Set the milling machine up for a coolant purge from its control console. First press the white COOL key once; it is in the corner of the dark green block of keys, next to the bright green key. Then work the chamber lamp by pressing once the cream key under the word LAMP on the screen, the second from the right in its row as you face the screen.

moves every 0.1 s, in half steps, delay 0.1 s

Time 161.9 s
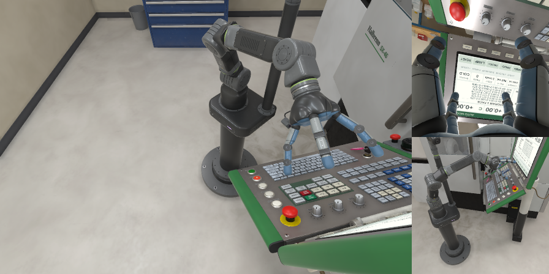C554 R562607313519542411587451495150t500414646i586500646m500586647r414500646e510612445

hold
hold
hold
hold
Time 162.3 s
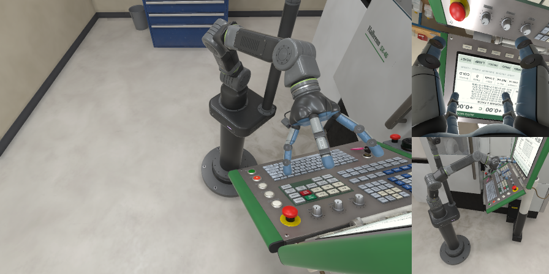C554 R562607313519542411587451495150t500414646i586500646m500586647r414500646e510612445

hold
hold
hold
hold
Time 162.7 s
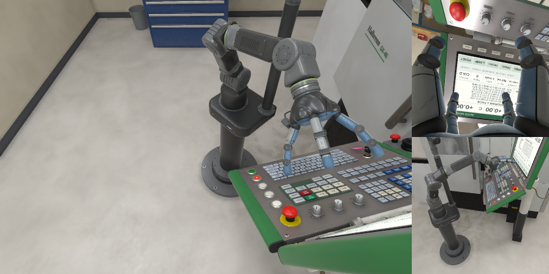C554 R562607313519542411587451495150t500414646i586500646m500586647r414500646e510612445

done
